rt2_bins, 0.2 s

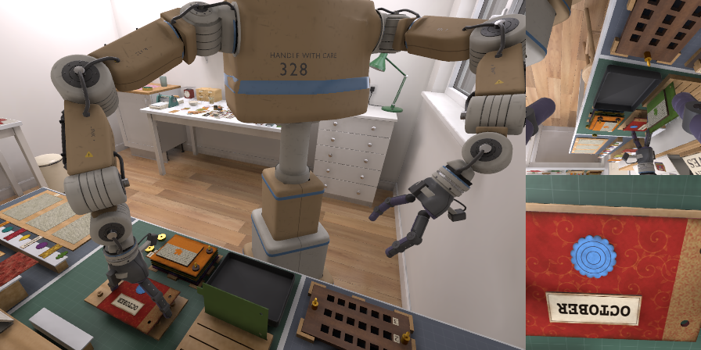R 302 -502 25, -1 0 -100, 64 77 0, 126, tips 0 -81 141, 0 80 142. L 413 35 195, -21 -53 -82, 93 -37 0, 95, tips 0 56 146, 0 -55 147. Base. Camera 735 -343 560, -84 26 -48, 29 96 1

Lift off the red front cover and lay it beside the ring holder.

0 128 128 122 128 128 128 0 128 128 128 128 128 128 128 128 128 128 128 128 63 128 128 128 128 128 128 128 128 128
